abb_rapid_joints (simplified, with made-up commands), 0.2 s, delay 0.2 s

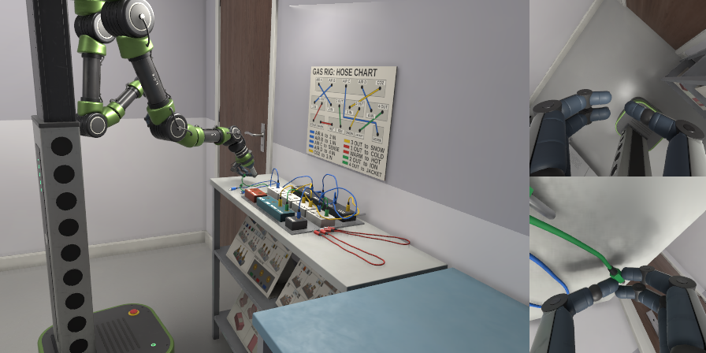R joints -21 18 67 -24 -57 -71, 656 8 878, 38 51 -77, -44 83 33, 0, tips 0 -8 128, 12 13 132, -12 3 128. L joints 26 -14 141 27 -109 100, 358 341 1058, 11 33 -94, 48 -84 -24, 16, tips 0 17 130, 12 -16 131, -12 -16 130. Torso joints 744. Base. Camera -301 -1566 1334, 54 80 -24, 83 -55 3
T_ROB_R: MoveAbsJ [-20.8,18.1,67.1,-24.3,-56.5,-70.7], v10, fine, tool0;
T_ROB_R: g_MoveTo 0.0;
T_ROB_R: Set_thumb [0.0,-7.7,128.1];
T_ROB_R: Set_index [11.5,12.6,132.1];
T_ROB_R: Set_middle [-11.5,3.0,128.2];
T_ROB_L: MoveAbsJ [25.8,-14.3,140.6,27.2,-109.4,100.2], v10, fine, tool0;
T_ROB_L: g_MoveTo 16.1;
T_ROB_L: Set_thumb [0.0,17.1,129.8];
T_ROB_L: Set_index [11.5,-16.0,130.7];
T_ROB_L: Set_middle [-11.5,-16.1,130.5];
Set_torso [743.7];
Set_base [0.0,0.0,0.0];

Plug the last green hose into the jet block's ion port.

T_ROB_R: MoveAbsJ [-20.8,18.0,67.5,-24.2,-56.9,-70.9], v10, fine, tool0;
T_ROB_R: Set_thumb [0.0,-5.7,127.8];
T_ROB_R: Set_index [11.5,3.7,127.0];
T_ROB_R: Set_middle [-11.5,4.4,129.1];
T_ROB_L: Set_thumb [0.0,17.6,130.0];
T_ROB_L: Set_index [11.5,-15.5,131.1];
T_ROB_L: Set_middle [-11.5,-15.3,130.9];
Set_base [0.1,0.0,0.0];
